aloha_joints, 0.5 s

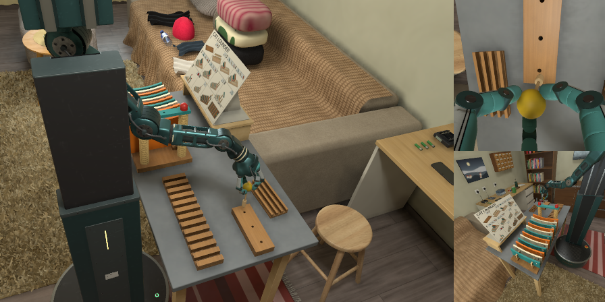R joints 111 30 55 -12 -34 -163, -123 -535 934, -11 -20 -97, 49 84 -22, 28, tips 0 -20 151, 20 11 152, -22 13 151. Torso joints 839. Base. Camera -980 64 2014, 65 -37 -66, -40 -91 11
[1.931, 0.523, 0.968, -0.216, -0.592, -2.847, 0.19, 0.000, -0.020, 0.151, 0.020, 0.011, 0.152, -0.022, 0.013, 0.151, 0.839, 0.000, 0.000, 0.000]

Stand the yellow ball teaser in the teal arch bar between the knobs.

[1.796, 0.316, 1.603, -0.232, -1.004, -2.882, 0.09, 0.000, -0.008, 0.146, 0.005, 0.003, 0.145, -0.007, 0.004, 0.144, 0.839, 0.000, 0.000, 0.000]
